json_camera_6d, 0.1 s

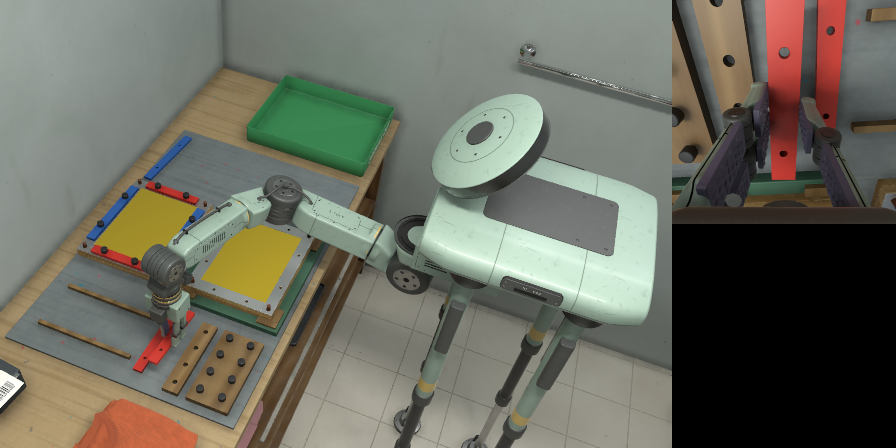R -383 254 1616, -10 69 72, -91 -36 22, 23. Base. Camera 1457, 10 -69 -72
{"arm": {"position": [-0.383, 0.254, 1.616], "rotation": [-0.408, 0.632, -0.659, -0.908, -0.360, 0.216], "gripper": 0.023}, "base": [0.000, 0.000, 0.000]}

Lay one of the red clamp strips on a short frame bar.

{"arm": {"position": [-0.363, 0.224, 1.615], "rotation": [-0.600, 0.536, -0.593, -0.793, -0.492, 0.358], "gripper": 0.012}, "base": [0.000, 0.000, 0.000]}
